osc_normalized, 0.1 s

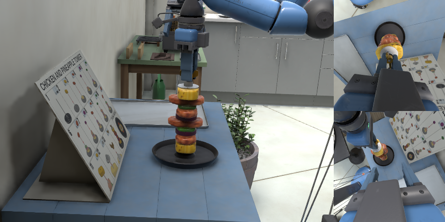R 617 -92 329, 22 51 -83, 92 -40 0, 69. L 614 52 234, -1 0 -100, 54 84 0, 18. Base. Camera 834 1133 474, -14 -94 -30, -99 14 3

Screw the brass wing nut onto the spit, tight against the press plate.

[0.000, 0.000, 0.000, 0.000, 0.000, 0.000, -0.46, 0.000, 0.000, 0.000, 0.000, 0.002, -0.151, 0.70, 0.000, 0.000, 0.000]
